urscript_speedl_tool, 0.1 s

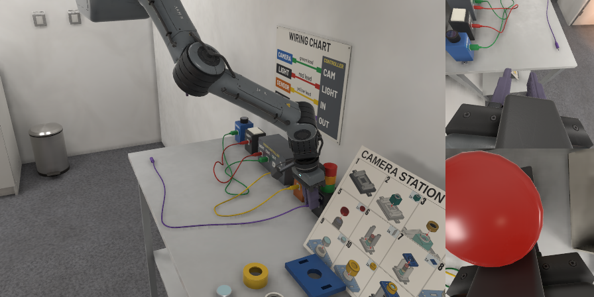R 250 631 991, 20 98 8, 36 0 -93, 12. L -135 503 1658, 11 57 -82, -99 0 -13, 30. Base. Camera 685, 0 42 91, 100 1 0

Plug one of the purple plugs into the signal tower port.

speedl(in_tool([0.003, 0.002, 0.001, 0.00, 0.00, 0.00]), a=5) # right
rq_move(188) # right
speedl(in_tool([0.000, 0.000, 0.000, 0.00, 0.00, 0.00]), a=5) # left
rq_move(174) # left
set_base([0.000, 0.000, 0.00])
